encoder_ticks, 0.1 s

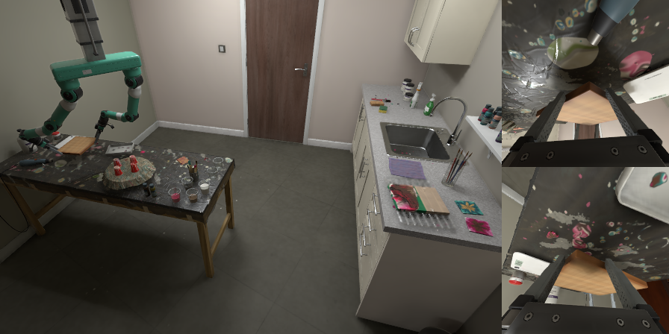R joints -39 14 81 -158 68 139, 296 151 86, 13 55 -82, -98 22 -1, 79. L joints 56 38 42 -157 105 43, 267 424 91, 8 -56 -82, 99 14 0, 80. Torso joints 429. Base. Camera -2086 302 1225, 65 -48 -58, -60 -80 -1
1601,2204,2975,250,2821,3625,79,2680,2480,2521,267,3246,2539,80,429,0,0,2048

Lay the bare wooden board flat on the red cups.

1596,2208,2975,258,2811,3627,76,2679,2475,2524,280,3255,2548,77,455,0,0,2048
